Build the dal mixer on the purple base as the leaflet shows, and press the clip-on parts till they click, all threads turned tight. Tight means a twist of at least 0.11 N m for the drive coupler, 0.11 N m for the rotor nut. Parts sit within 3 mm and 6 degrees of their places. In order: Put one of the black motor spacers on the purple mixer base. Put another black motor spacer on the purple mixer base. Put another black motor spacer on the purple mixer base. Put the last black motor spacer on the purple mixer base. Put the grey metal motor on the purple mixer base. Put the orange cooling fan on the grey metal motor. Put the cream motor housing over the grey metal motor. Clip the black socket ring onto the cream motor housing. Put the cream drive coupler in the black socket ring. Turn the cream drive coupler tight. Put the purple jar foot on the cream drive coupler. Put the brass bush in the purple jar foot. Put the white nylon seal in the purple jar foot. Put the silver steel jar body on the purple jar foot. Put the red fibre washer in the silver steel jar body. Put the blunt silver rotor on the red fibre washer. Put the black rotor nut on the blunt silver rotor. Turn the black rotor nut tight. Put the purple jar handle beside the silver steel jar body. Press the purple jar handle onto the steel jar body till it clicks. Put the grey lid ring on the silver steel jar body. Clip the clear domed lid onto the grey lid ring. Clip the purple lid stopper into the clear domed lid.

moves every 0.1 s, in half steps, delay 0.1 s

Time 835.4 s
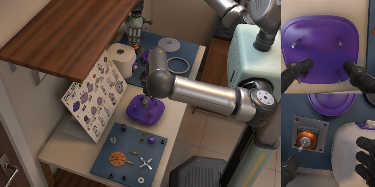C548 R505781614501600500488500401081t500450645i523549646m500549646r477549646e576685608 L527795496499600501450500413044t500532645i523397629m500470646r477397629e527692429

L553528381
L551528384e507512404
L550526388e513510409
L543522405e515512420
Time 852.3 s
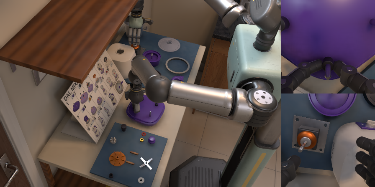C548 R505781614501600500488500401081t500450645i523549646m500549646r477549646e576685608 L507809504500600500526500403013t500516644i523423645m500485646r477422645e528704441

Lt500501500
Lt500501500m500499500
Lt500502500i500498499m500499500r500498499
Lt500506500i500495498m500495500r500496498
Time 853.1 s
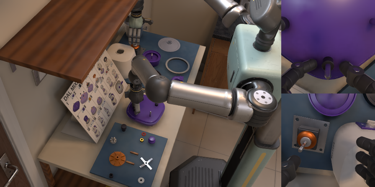C548 R505781614501600500488500401081t500450645i523549646m500549646r477549646e576685608 L507809504500600500526500403035t500527644i523409638m500474646r477408637e528704440

Li500491493
hold
Li500497498r500497498
hold
Li500499499
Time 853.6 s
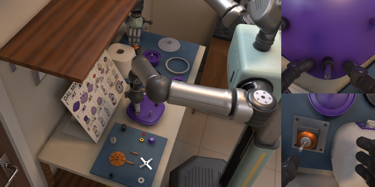C548 R505781614501600500488500401081t500450645i523549646m500549646r477549646e576685608 L507809504500600500526500403044t500532644i523398630m500470646r477398630e528704440

hold
Lr500499499
L501492498i500497498
L501480498
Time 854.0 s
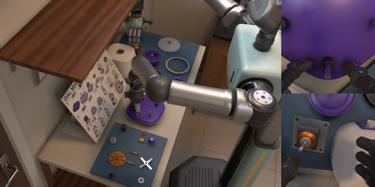C548 R505781614501600500488500401081t500450645i523549646m500549646r477549646e576685608 L507809504500600500526500403044t500532644i523400632m500470646r477399630e528704440

L502458497i500498498r500498498
L504432498
L497422483500498500500e502452484
L491428457500494500500e501450464
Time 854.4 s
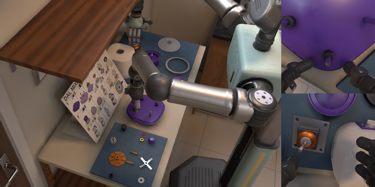C548 R505781614501600500488500401081t500450645i523549646m500549646r477549646e576685608 L507798504500600501526500403044t500532644i523397629m500470646r477399631e528696437

L483454424500490500500
L474490395500488500500
L469514378498486499500
L469522375498484499500
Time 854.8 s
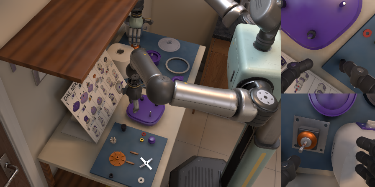C548 R505781614501600500488500401081t500450645i523549646m500549646r477549646e576685608 L503791489500600500532500405044t500532644i523397629m500470646r477399631e527692424

L469520375500484500500e510508409
L471518379500486500500e516502416
L471518379500486500500
L469520378500484500500
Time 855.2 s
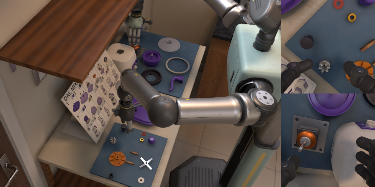C548 R505781614501600500488500401081t500450645i523549646m500549646r477549646e576685608 L495796459500600500544500410044t500532644i523397629m500470646r477399631e531694399

L469518378500484500500
L469520378499486502500e522508445
L468518379499486502500
L472516387500486500500
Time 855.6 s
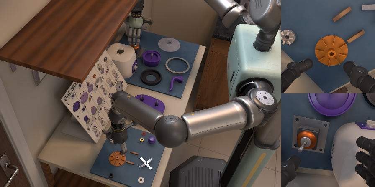C548 R505781614501600500488500401081t500450645i523549646m500549646r477549646e576685608 L489800436500600500553500415044t500532644i523397629m500470646r477399631e535696388

L478516403498488499500
L486510436499492502500
L493502465499494502500
L498498486
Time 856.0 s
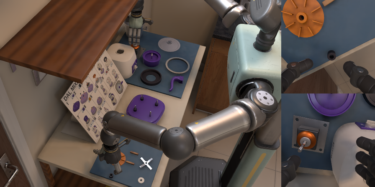C548 R505780614501600500488500401081t500450645i523549646m500549646r477549646e576685608 L484804415500600500561500421044t500532644i523397629m500470646r477399631e540698379

hold
hold
hold
L503508500t500498500m500503500r500498498
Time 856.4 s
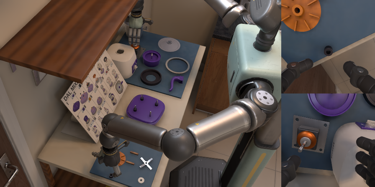C548 R505781614501600500488500401081t500450645i523549646m500549646r477549646e576685608 L483803414500600500561500421044t500532644i523397629m500470646r477399631e540698379

L503518500t500494500m500507500
L502534501t500491500m500510500
L500546500t500489500m500511500e487520518
L500546500t500489500m500511500
